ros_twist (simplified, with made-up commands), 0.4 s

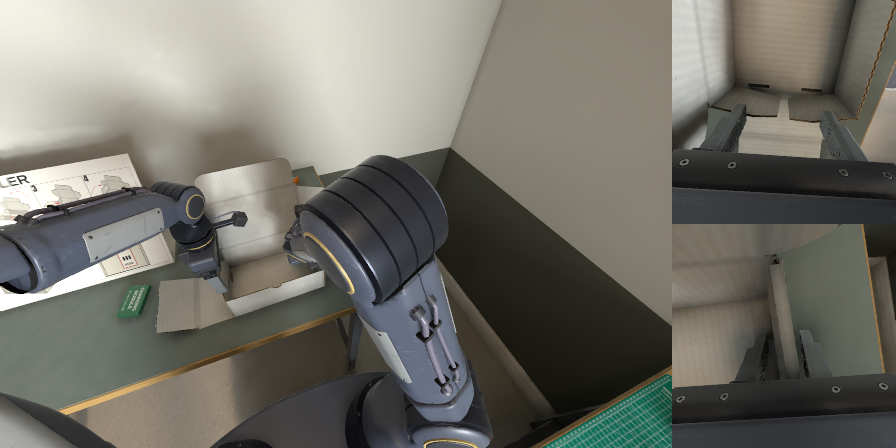R 473 -118 26, 47 -17 -87, -6 -98 16, 33. L 451 114 89, 1 -1 -100, -100 -2 -1, 78. Base. Camera 44 -27 615, 64 -23 -73, -34 -94 0

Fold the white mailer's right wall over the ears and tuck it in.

right_twist: {linear: {x: -0.010, y: 0.006, z: 0.013}, angular: {x: 0.39, y: 0.38, z: 0.17}}
right_gripper: {position: 0.028}
left_twist: {linear: {x: 0.002, y: 0.001, z: -0.001}, angular: {x: 0.00, y: 0.00, z: 0.00}}
left_gripper: {position: 0.079}
cmd_vel: {linear: {x: 0.000, y: 0.001}, angular: {z: 0.002}}
